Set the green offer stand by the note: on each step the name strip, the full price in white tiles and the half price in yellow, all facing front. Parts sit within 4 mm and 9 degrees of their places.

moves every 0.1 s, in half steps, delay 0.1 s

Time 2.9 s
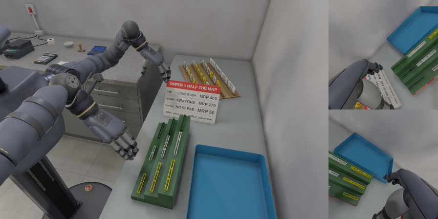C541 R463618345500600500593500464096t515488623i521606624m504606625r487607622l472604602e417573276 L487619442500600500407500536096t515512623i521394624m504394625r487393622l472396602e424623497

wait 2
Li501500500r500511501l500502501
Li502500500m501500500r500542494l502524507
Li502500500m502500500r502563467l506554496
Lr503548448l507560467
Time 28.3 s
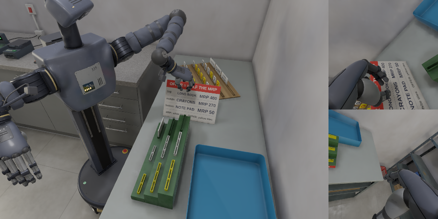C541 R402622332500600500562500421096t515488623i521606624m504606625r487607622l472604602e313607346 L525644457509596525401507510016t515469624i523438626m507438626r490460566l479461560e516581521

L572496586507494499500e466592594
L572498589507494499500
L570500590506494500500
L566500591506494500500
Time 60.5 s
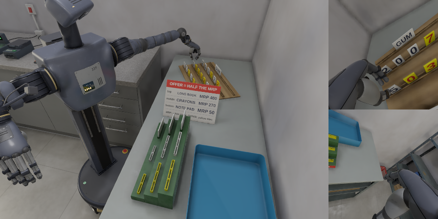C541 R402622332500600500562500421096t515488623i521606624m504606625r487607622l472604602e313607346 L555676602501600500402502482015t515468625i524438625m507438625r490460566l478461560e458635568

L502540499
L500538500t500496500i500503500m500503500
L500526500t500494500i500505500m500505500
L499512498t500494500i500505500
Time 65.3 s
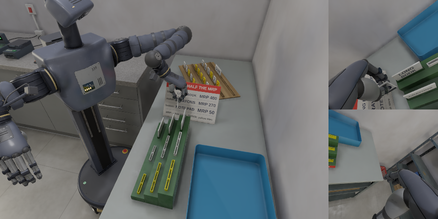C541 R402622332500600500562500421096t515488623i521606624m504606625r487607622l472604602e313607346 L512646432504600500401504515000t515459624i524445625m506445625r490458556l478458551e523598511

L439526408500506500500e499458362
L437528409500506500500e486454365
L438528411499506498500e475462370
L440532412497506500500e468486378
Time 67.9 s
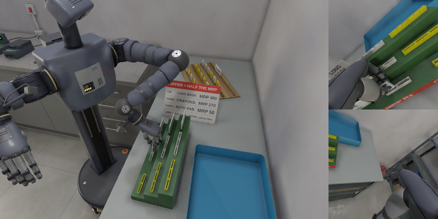C541 R402622332500600500562500421096t515488623i521606624m504606625r487607622l472604602e313607346 L485678393507600499403507523000t515459624i524445625m506445625r490458556l478458551e514603448

hold
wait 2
L500500500t502489496i498506498m499506497
L500502500t501496499i499502499m500502499
Lt500501500i500499500m500499500
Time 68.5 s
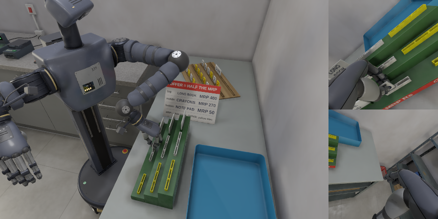C541 R402622332500600500562500421096t515488623i521606624m504606625r487607622l472604602e313607346 L485679393507600499403507523000t515459624i524445625m506445625r490458556l478458551e514603448

Lt500502500i501498500m500498500
Lt500503500i500497500m500497500
Lt500504500i500496500m500496500
Lt500506500i500495500m500495500r500502503l500500502
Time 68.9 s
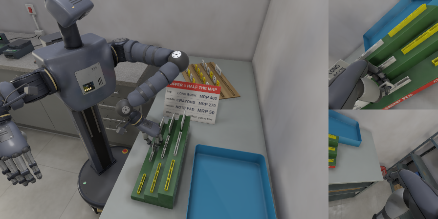C541 R402622332500600500562500421096t515488623i521606624m504606625r487607622l472604602e313607346 L485679393507600499403507523004t515462625i524443625m506443625r490458556l478458551e514603448

Lr500502506l501502505
Lr500502506l500501503
L500498500r500500503l501502505
L500476500t500501500r500500502
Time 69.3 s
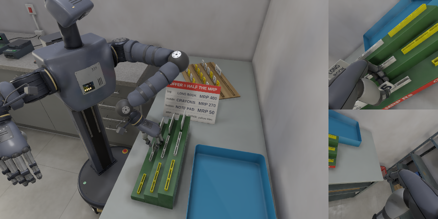C541 R402622332500600500562500421096t515488623i521606624m504606625r487607622l472604602e313607346 L485679393507600499403507523014t515468625i524438625m506438625r490460561l478460555e514603448

L501446502500498500500r500500502
L504416507500496500500r500500502l500500502e505450519
L507398512500494500500r500500502e499420524
L517396527501494502500r500500502e501406541
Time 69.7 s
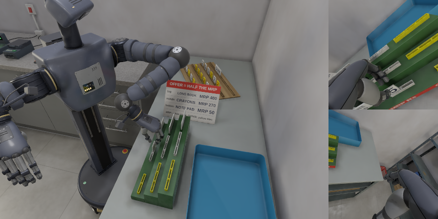C541 R402622332500600500562500421096t515488623i521606624m504606625r487607622l472604602e313607346 L485669394507600499403507522015t515468625i524438625m506438625r490460564l479461559e515597450

L526404543501492502500e516432565
L540426566501492502500e528468586
L554452583501492502500e532482606
L560468593500492500500
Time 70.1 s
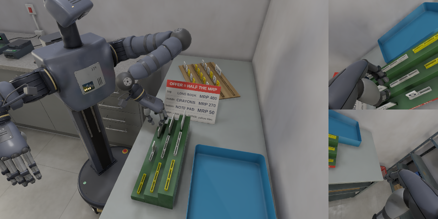C541 R402622332500600500562500421096t515488623i521606624m504606625r487607622l472604602e313607346 L491649402506600499402506517015t515468625i524438625m506438625r490460566l479461559e518583463

L560476596500492500500
L558482595501494502500
L560484593501492502500
L561488595500492500500e492520637
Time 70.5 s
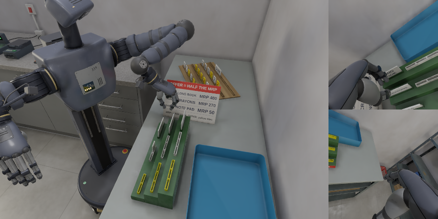C541 R402622332500600500562500421096t515488623i521606624m504606625r487607622l472604602e313607346 L503643422505600499401505512015t515468625i524438625m506438625r490460566l479461559e523583490

L561490598500492500500e481528639
L561492598501492502500e470538635
L561496598501492502500e459548631
L560500596500492500500
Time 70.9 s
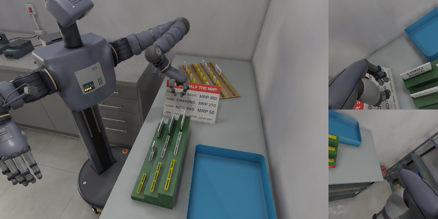C541 R402622332500600500562500421096t515488623i521606624m504606625r487607622l472604602e313607346 L517641443504600499400504506015t515468625i524438625m506438625r490460566l479461559e519590520

L560502596500492500500
L560506596502492499500
L561508598502492499500
L560512596500492500500
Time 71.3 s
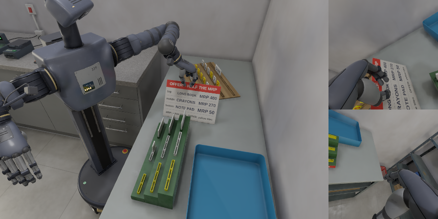C541 R402622332500600500562500421096t515488623i521606624m504606625r487607622l472604602e313607346 L529641463504600500400504500015t515468625i524438625m506438625r490460566l479461559e507603544

L560516596500492500500
L561520595500492500500e432552549
L561522595500492500500e437548540
L560526593500492500500e443536532
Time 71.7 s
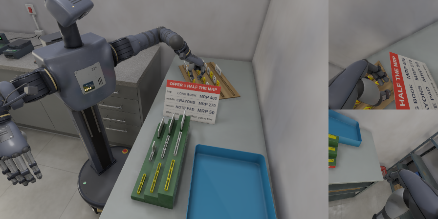C541 R402622332500600500562500421096t515488623i521606624m504606625r487607622l472604602e313607346 L542645484503600500400503495015t515468625i524438625m506438625r490460566l479461559e491614558

L557530593502492499500e450528524
L556532592502492499500e459526516
L557534590500492500500
L557542590500494500500
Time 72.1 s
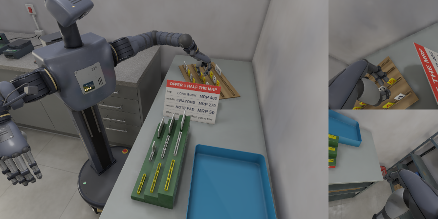C541 R402622332500600500562500421096t515488623i521606624m504606625r487607622l472604602e313607346 L555651504502600500401502489015t515468625i524438625m506438625r490460566l479461559e481621564

L554548586500494500500
L545566572500492500500e485510504
L535580554500492500500e493512501
L521580532502494499500
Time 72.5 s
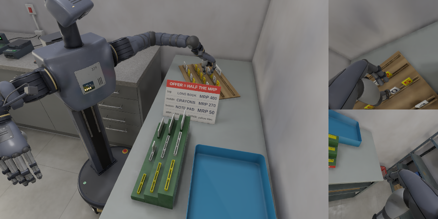C541 R402622332500600500562500421096t515488623i521606624m504606625r487607622l472604602e313607346 L566662522501600500401501484015t515468625i524438625m506438625r490460566l479461559e476623565

L510568512
L501540502
L500514500
hold
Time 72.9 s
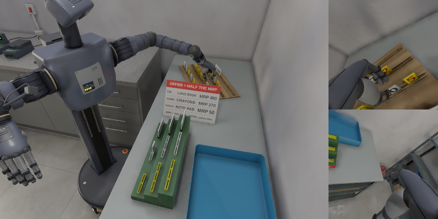C541 R402622332500600500562500421096t515488623i521606624m504606625r487607622l472604602e313607346 L569676526501600501402502482015t515468625i524438625m506438625r490460566l479461559e476624565

hold
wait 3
L500498497
hold
hold
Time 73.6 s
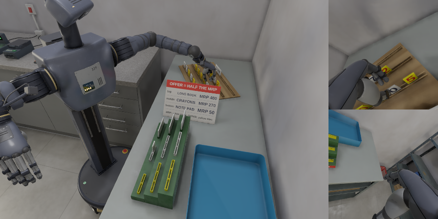C541 R402622332500600500562500421096t515488623i521606624m504606625r487607622l472604602e313607346 L569676526502600501402502482015t515468625i524438625m506438625r490460566l479461559e476623565

hold
L500518500498500501500
L500536500
L500544500
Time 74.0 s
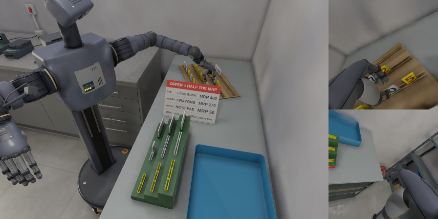C541 R402622332500600500562500421096t515488623i521606624m504606625r487607622l472604602e313607346 L569678526501600500402501482015t515468625i524438625m506438625r490460566l479461559e476623565

L502538499t500495500i500504500m500504500e503506497
L502524499t500494500i500505500m500505500
L500510500i499505500m500505500
Lt500495500i499506500m500505500
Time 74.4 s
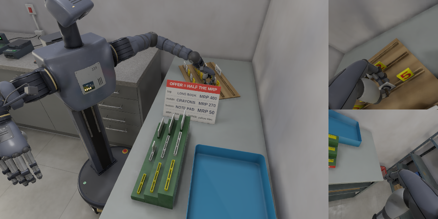C541 R402622332500600500562500421096t515488623i521606624m504606625r487607622l472604602e313607346 L570685526501600500402501482007t515464625i524442626m506442625r490460566l479461559e477624565

Lt500495500i500506500m500505500
Lt500495500i500506500m500505500
Lt500496498i500502499m500501499
Lt501490496i498504498m500503498r500500498l500500499
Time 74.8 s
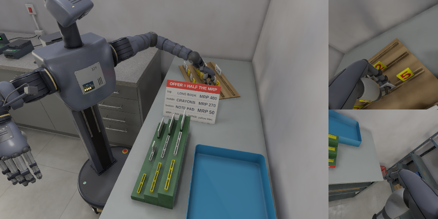C541 R402622332500600500562500421096t515488623i521606624m504606625r487607622l472604602e313607346 L569685526501600500402501482001t515462626i524446627m506446626r490460566l479461559e477624565

Lt502485494i498506496m499505496r500500497l501500497
Lt502483494
L498502501t502483494i498508496m500507497r500500497l501500497
Li498509497r500500497
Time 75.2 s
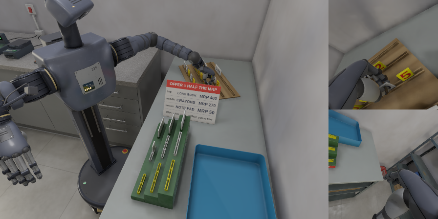C541 R402622332500600500562500421096t515488623i521606624m504606625r487607622l472604602e313607346 L569685526501600500402501482000t515460624i524446626m506446625r491460563l479461557e477624565

Lt502485495l500500498
Li498510496m499508497r500500497l500500498
hold
L500492500r499499497l500499498
